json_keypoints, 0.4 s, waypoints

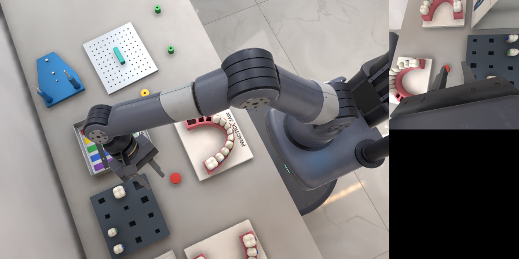R 560 -26 972, -21 57 -80, 94 34 -1, 37. Base. Camera 512 128 1868, -11 -25 -96, -91 41 0
{"arm": {"points": [585.7, -93.8, 1067.5, 533.7, -35.2, 972.2, 587.1, -16.0, 971.8]}, "base": [0.0, 0.0, 0.000]}

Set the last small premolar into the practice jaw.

{"arm": {"points": [711.3, -33.3, 1048.2, 681.1, 38.9, 952.8, 737.8, 40.3, 952.8]}, "base": [-0.1, -0.1, 0.000]}
